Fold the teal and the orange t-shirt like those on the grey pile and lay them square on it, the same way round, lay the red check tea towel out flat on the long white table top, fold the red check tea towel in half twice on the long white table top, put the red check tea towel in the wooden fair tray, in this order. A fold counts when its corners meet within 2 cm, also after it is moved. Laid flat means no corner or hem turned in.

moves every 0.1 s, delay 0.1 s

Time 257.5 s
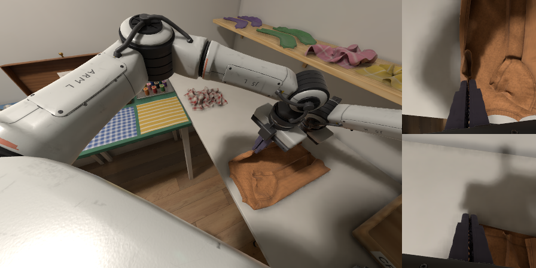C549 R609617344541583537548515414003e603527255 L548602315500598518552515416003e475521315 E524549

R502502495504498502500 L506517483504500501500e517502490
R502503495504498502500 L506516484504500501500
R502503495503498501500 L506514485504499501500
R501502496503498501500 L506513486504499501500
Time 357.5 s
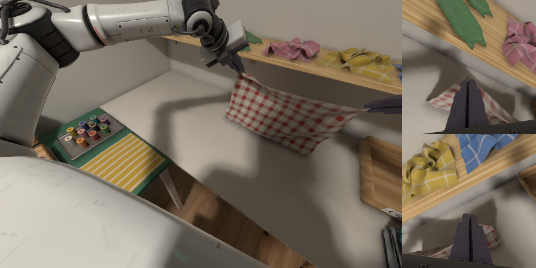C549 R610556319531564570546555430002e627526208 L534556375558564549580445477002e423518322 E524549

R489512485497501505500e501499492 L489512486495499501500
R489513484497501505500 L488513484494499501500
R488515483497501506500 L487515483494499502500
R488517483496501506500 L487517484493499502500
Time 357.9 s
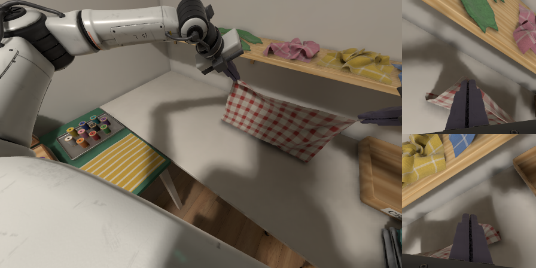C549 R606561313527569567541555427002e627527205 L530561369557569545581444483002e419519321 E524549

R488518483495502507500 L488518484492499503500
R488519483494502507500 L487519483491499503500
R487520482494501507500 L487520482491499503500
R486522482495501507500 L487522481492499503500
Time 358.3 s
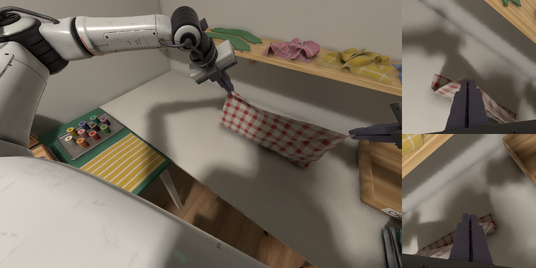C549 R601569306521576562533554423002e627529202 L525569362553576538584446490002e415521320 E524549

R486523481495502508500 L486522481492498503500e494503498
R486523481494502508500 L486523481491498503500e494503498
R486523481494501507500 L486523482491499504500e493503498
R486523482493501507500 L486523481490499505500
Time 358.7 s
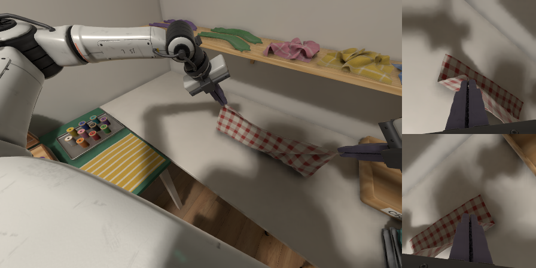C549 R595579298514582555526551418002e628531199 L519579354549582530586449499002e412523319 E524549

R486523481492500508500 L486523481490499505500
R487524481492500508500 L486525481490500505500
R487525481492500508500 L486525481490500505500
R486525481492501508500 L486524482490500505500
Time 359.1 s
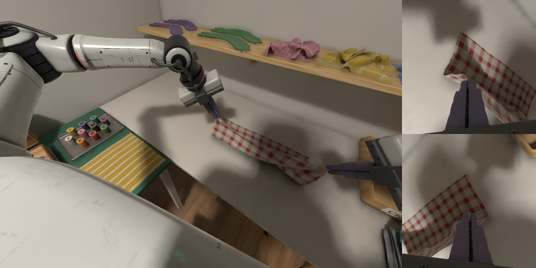C549 R589589289504589546520544412002e628533196 L512589345543589517589456507002e410525319 E524549

R486524481492501508500 L486524482491500506500
R487523482492500507500 L486524482491499506500
R488522483492500507500 L488522483491499505500
R488520484493500507500 L488520484491500505500
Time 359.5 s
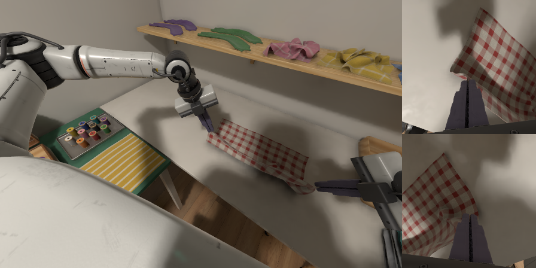C549 R583600281494594535514535408002e628536194 L506600337535593505593464513002e409529319 E524549

R488519484494500507500e500501496 L488519484492500504500
R489517484496500505500 L489517485494500503500
R490515486498500503500 L489516486496500501500
R490515486499500502500 L490515487
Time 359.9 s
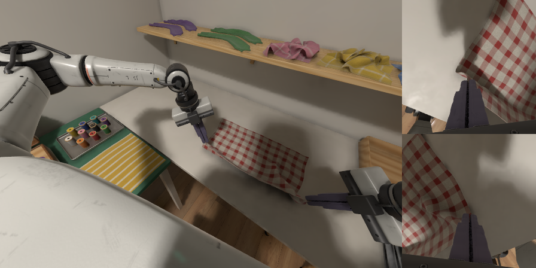C549 R578608274485595527511529405002e627537193 L501608331530595494594472517002e409532319 E524549

R491514487499500502500 L490514488498500500500
R492513488 L491512488
R493512489499500501500 L492512489498500501500e494501497
R492510490499500502500 L493511490498500501500
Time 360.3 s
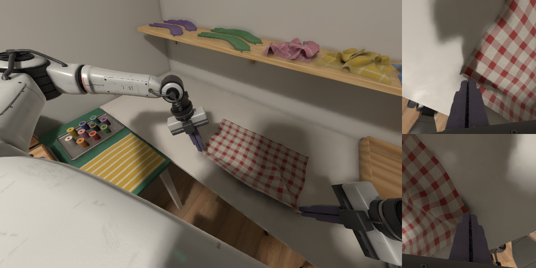C549 R574615269483595526511528404002e627539190 L497614325530595491594472518002e405535317 E524549

R493510490 L493509491
R494509491499500501500 L493509491498500500500
R494507492499500501500 L494508492
R495506493499500501500 L495507493
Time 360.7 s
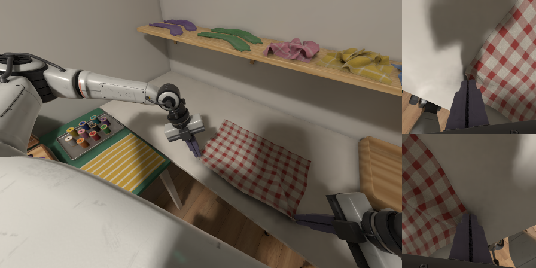C549 R571619264481595525510527404002e627540188 L494619321529595488595473519002e403536316 E524549

R496506494 L495506494499500501500
R498504496500500501500
hold
R500500500
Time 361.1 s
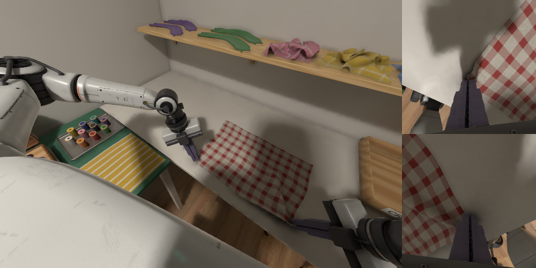C549 R569621262479595524510526404002e627540187 L492621318528595487595474519002e402537315 E524549

hold
hold
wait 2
R500500498499500500500 L498500498501500499500
R500500496498500501500 L497501497
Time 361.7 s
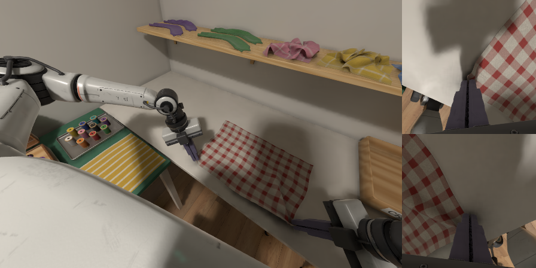C549 R569621262479595524510526404002e627540187 L492621318529595487595474519002e402537315 E524549

R500501494497499502500 L496501496501499498500
R500501493497499502500 L496501495502499498500
R500501493497500502500 L495501494503500499500
R500501493497500502500 L495501494502500499500
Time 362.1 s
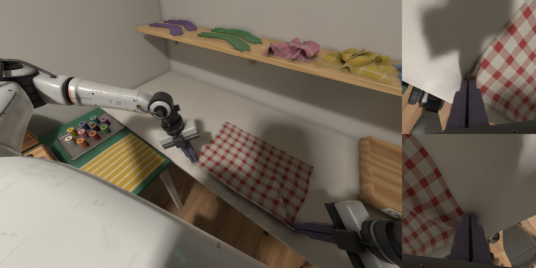C549 R569622259477595520510523403002e626540186 L490622316531594490594471519002e398537313 E524549

R500501494 L496501496501500499500
R499501496498499501500 L497501498501500499500
hold
R500500499
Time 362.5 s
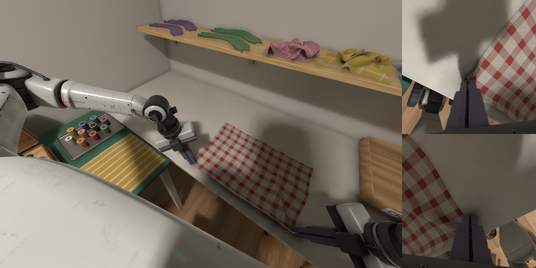C549 R568622257474595517510520403002e626540185 L489622315533594492593469518002e395537311 E524549

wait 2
R501500500
R501500499500500500512 L499500500500500501512
R501500497499500499500 L497500499
R501500495497499499526 L495500499501500502526
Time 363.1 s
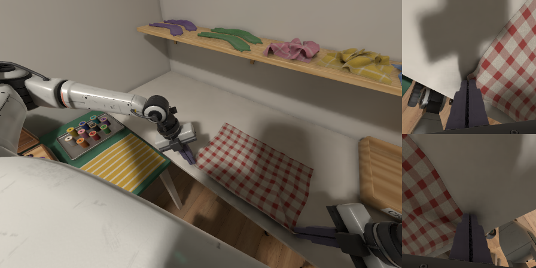C549 R569622257474595517510520402002e626540185 L489622315532594492594470518003e395537311 E524549

R501499494495499498500 L493500499501500503500
R501499492494499498514 L492499499500500505506
R501499489493498497500 L490498499500501506500
R502498488492498497500 L488498498500501506500
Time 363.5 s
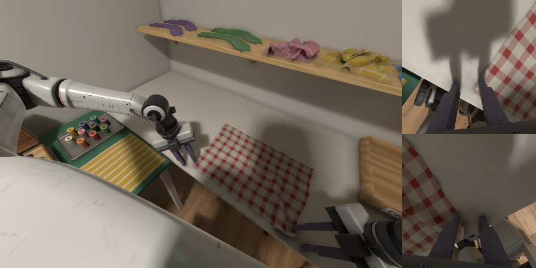C549 R569622253477597509512512401034e627540187 L485622315527596493595475518034e395537311 E524549

R501498488491498497500 L487498497500501506500
R502495488492498497500 L488495498500501506500
R502489490494499497500 L490490499500500505500
R501482495497500499506 L495482499500500503506
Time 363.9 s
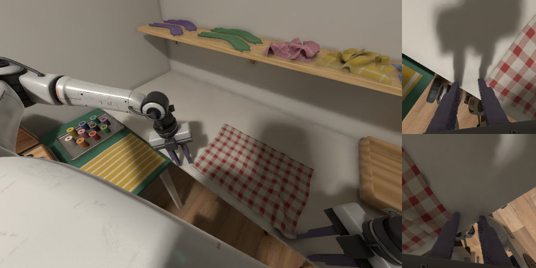C549 R570620248482598497515499401034e627540191 L480620314518598493597483516034e395535311 E524549

R499475501500500501500 L501475500500500500500e498488498
R499477504502500501500 L505476501500500498500
R500488503 L503487500
R500497501
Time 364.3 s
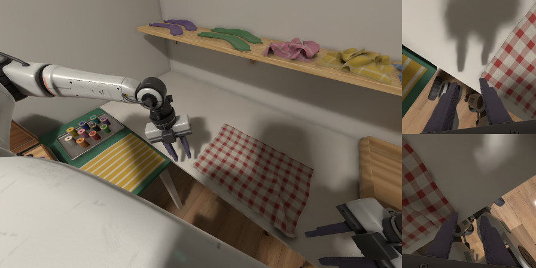C549 R570610248481598497515500401040e627538190 L480610314519598493597483516040e394531311 E524549

hold
hold
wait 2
R500501505500504499500e501498505 L505502500500500501497
R501502510500508498497e501497511 L510503500501500502500
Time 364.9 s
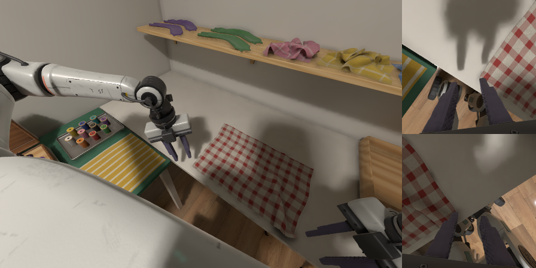C549 R570610249481598497514500401040e627537190 L480610314518598493597483517040e394531310 E524549

R503503514500510497500 L512504501501500503500
R503503515499511496500 L513504500502500504494
R502504516499513495500 L515505500502500504500
R502505516500515495500 L516506500502501504496
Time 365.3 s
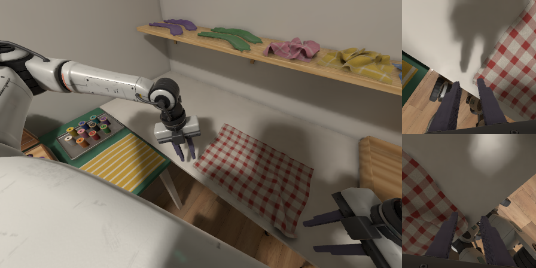C549 R571611255486599498498498400038e628537197 L486612314513599495598488516031e402530315 E524549

R502506516500516495497 L515507500502501504500
R502507515500517495496 L515507500502500505496
R501508513499517495500 L514508501502500505500
R501508511499517495500 L513509501502500505497
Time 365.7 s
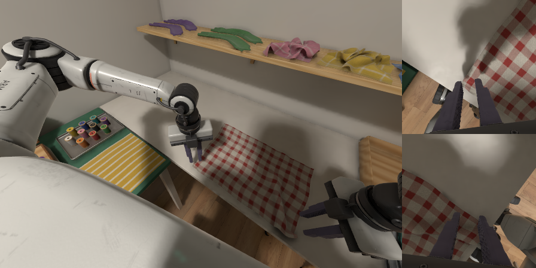C549 R572614261494600500474499404033e627538206 L493615314506600497599495515023e414530321 E524549

R500509509500514495500 L511509500502500504500
R499509507500510496500 L510509500502500503500
R498510506500505498500 L509509500
R499510505 L507509500
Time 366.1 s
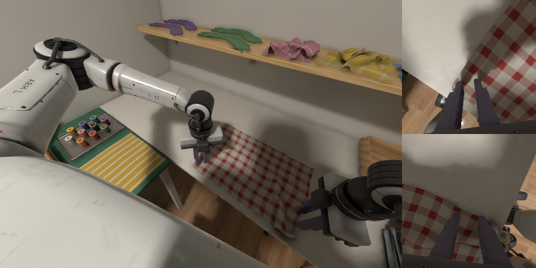C549 R571618265500600500456500410033e626540214 L498619314500600500599500515020e425531324 E524549

R499510503 L506509500
R499509503 L505509501
R498509502 L504508501
R499508501 L502506500
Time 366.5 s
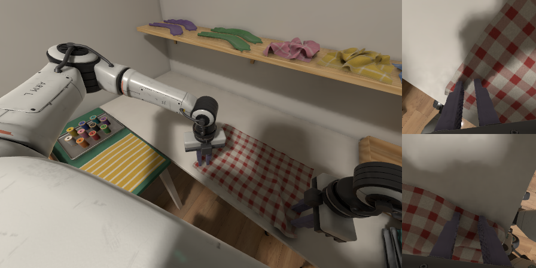C549 R571622267500600500456500410033e625542216 L500623314500600500599500515020e429533324 E524549

R501504500 L501503500
R502503498500501500497
R503503497
R504503496
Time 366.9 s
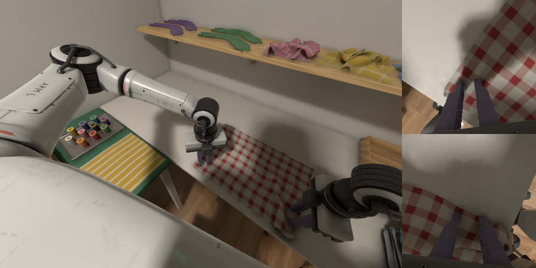C549 R571623267500600500455500411033e625542217 L500623314500600500599500515020e430534325 E524549

R505503495
R505503494
R505503494
R504503495
